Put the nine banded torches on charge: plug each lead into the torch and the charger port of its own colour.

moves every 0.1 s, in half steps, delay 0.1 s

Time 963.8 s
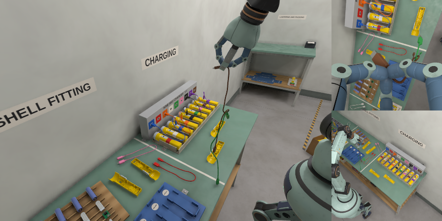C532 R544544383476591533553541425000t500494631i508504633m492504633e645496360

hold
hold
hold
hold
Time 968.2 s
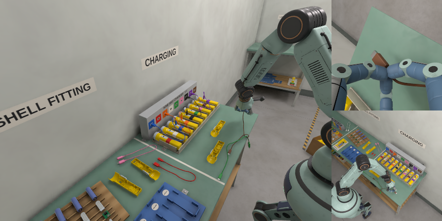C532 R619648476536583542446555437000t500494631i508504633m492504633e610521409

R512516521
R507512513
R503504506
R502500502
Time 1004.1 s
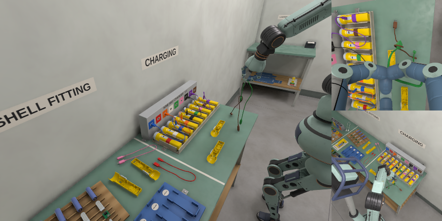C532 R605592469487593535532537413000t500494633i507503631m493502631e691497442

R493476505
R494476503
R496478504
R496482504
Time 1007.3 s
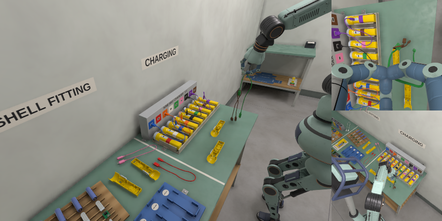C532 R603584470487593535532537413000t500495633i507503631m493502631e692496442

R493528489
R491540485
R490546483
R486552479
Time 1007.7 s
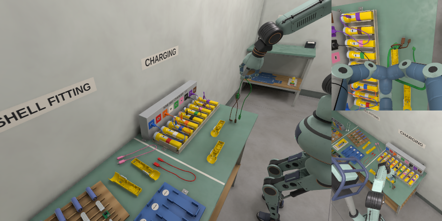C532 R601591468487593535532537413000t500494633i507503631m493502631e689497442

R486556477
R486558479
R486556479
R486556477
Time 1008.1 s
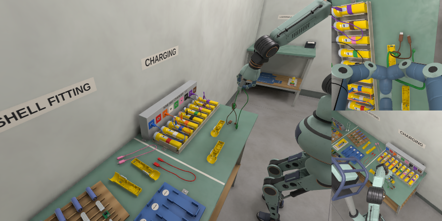C532 R598605462488593535532537413000t500494633i507503631m493502631e679499442

R486558477
R486558477
R486558477
R486558477
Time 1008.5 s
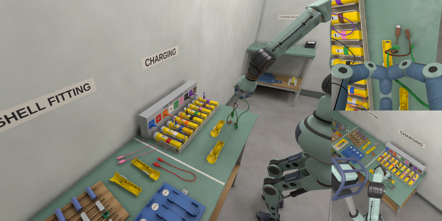C532 R595618457488593535532537413000t500495633i507503631m493502631e668503441

R486558475
R486556475
R486556477
R486558477
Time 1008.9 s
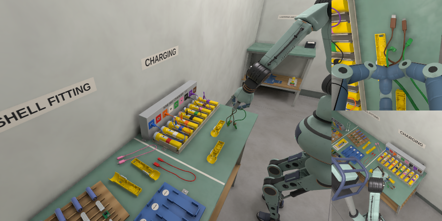C532 R592630452488593535532538413000t500494633i507503631m493502631e657508439

R486556477
R488556477
R488556477
R488554477
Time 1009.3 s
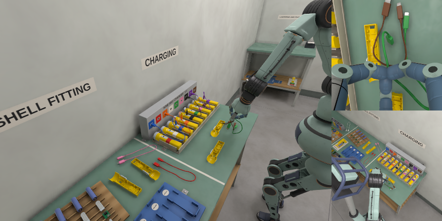C532 R589643446488593535532538413000t500494633i507503631m493502631e647515436

R488548479
R492538483
R493532487
R495522491
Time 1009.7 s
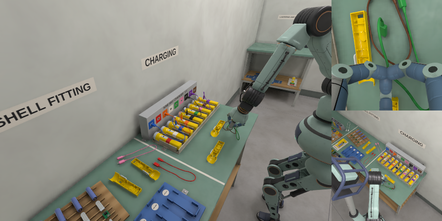C532 R587651443488593535532538413000t500495633i507503631m493502631e641520433

R497514494
R498508498
hold
hold
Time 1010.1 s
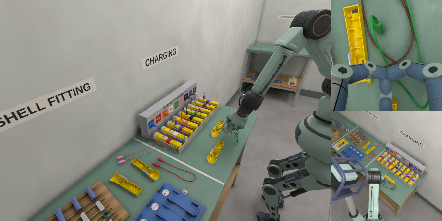C532 R586654442487593535532538413000t500495633i507503631m493502631e638523432

hold
hold
hold
hold
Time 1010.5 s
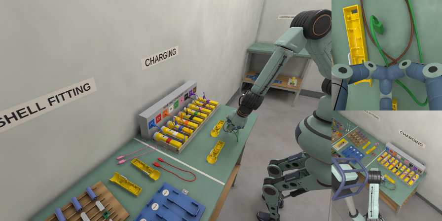C532 R586654442487593535532538413000t500495633i507503631m493502631e639522432

hold
R500498500
R502492500
R504482502
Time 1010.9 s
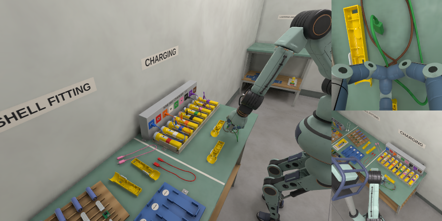C532 R586654442487593535532538413000t500495633i507503631m493502631e639522433

R505470507
R507460509500498500500
R509446511
R513436511500498500500
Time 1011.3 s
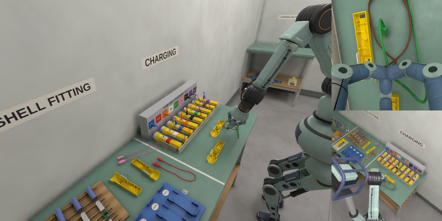C532 R588646443487593535533538413000t500495633i507503631m493502631e643518434

R513422513500498500500
R513412515500498500500
R513402515500496498500
R510392517500496498500
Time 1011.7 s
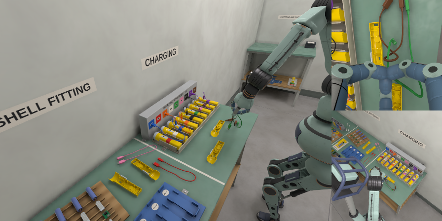C532 R590628446486593535534537414000t500495633i507503631m493502631e656509437

R506390517500496500500
R498390516500496500500
R487400515502496498500
R472410515502496498500
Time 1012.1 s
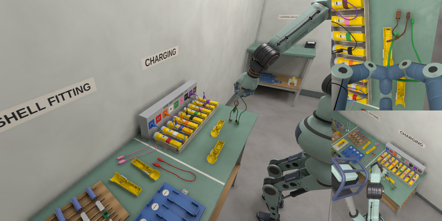C532 R590601450485593534538537415000t500495633i507503631m493502631e675500440

R458424516500496500500
R448434517500496500500
R436450518502496500500
R424462519502496500500
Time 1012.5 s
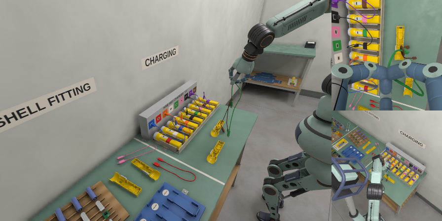C532 R579587454484593534541537416000t500495633i507503631m493502631e671502440

R418476520500496500500
R418486518
R424496515502498502500
R432502514502496502500
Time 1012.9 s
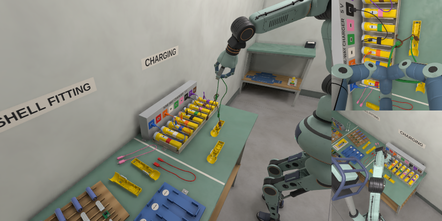C532 R561583458484593533542537417000t500495633i507503631m493502631e657508440

R443504511
R455506508
R467504507
R478502504
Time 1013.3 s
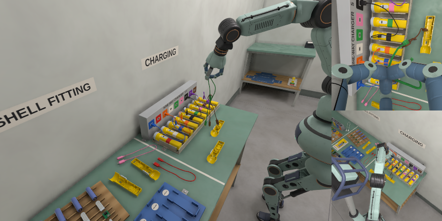C532 R552584459483593533543537418000t500495633i507503631m493502631e649514440

R490502503
R498500502
hold
hold
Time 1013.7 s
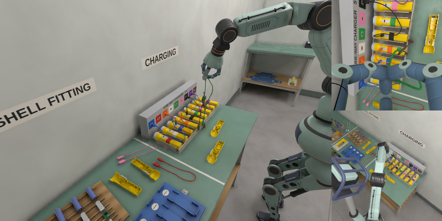C532 R549584460483593533543538418000t500495633i507503631m493502631e647516440

hold
hold
hold
hold
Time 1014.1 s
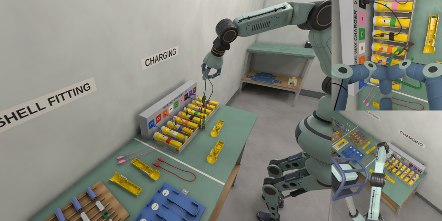C532 R549584460482593533543538418000t500495633i507503631m493502631e647516440

hold
hold
hold
hold
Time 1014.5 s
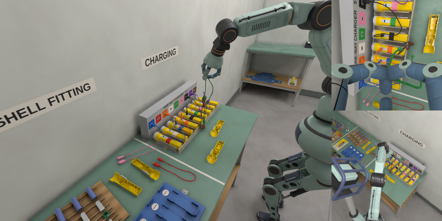C532 R549584460482593533543538418000t500495633i507503631m493502631e647515440

hold
hold
hold
hold
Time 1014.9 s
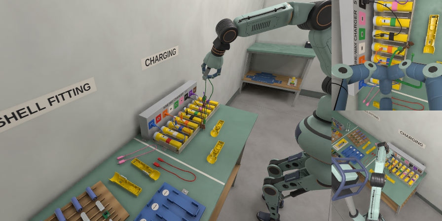C532 R549584460482593533543538418000t500495633i507503631m493502631e647515440

hold
hold
hold
hold
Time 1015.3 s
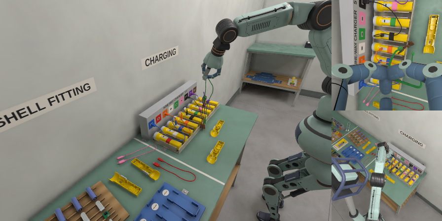C532 R549584460482593533543538418000t500495633i507503631m493502631e647515440

hold
hold
hold
hold
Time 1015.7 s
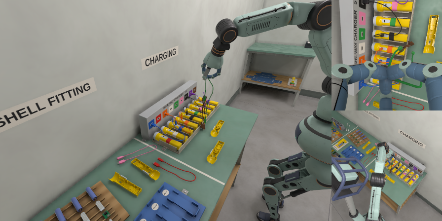C532 R549584460482593533543538418000t500495633i507503631m493502631e647515440

hold
hold
hold
hold
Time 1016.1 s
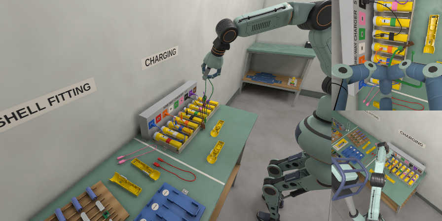C532 R549584460482593533543538418000t500495633i507503631m493502631e647515440

hold
R504494500
R510490503
R519486508
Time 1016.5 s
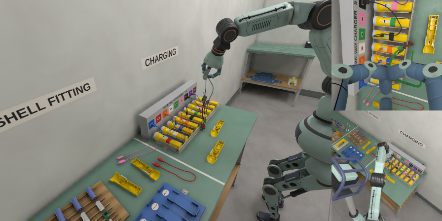C532 R550583460482593533543538418000t500495633i507503631m493502631e647515440

R527482511
R535480515
R542480518
R550480523
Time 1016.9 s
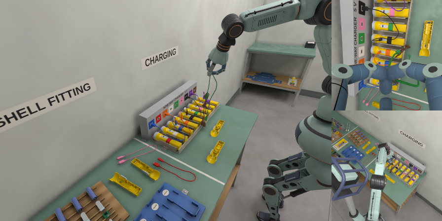C532 R558579463482593533543538418000t500495633i507503631m493502631e655510442

R560480528
R567482533
R573482535
R577488537
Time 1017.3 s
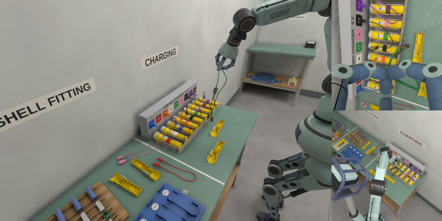C532 R570576469482593533543538418000t500495633i507503631m493502631e665504443

R579492538
R581496540
R579498540
R573500537500500498500
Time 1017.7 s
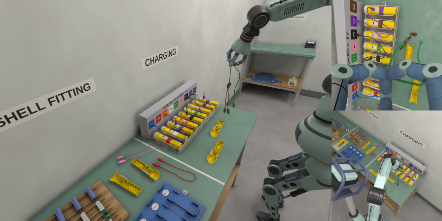C532 R588574478482593533543538418000t500495633i507503631m493502631e681499444

R567500533
R560500528
R550502525
R536514518
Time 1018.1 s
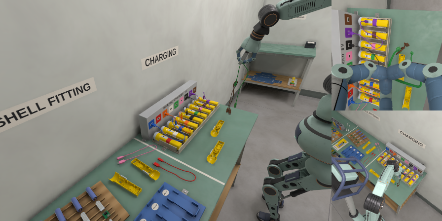C532 R602574485482593533544537418000t500495633i507503631m493502631e694496442

R526530506
R514544497
R505552492
R497548490
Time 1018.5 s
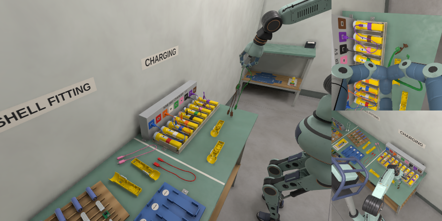C532 R607583486482593533544537418000t500495633i507503631m493502631e696496441

R493540489
R493528491
R495518493
R498510496
